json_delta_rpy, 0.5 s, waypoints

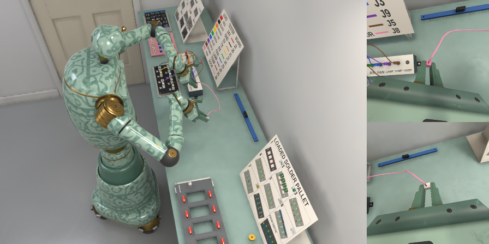R 506 -133 161, 69 -1 -73, -1 -100 1, 15. L 505 138 160, 50 5 -86, -27 -94 -21, 11. Base. Camera 242 -1333 1448, 8 68 -73, 98 -17 -5

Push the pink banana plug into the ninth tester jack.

{"right": {"position": {"x": -0.2, "y": 1.1, "z": 0.5}, "rotation": {"roll": -0.1, "pitch": 0.0, "yaw": 0.0}, "grip": 0.00}, "left": {"position": {"x": -0.5, "y": 1.1, "z": 0.1}, "rotation": {"roll": -0.1, "pitch": 0.0, "yaw": 0.0}, "grip": 0.00}, "base": {"forward": -44.2, "left": 97.0, "turn_left": 0.0}}
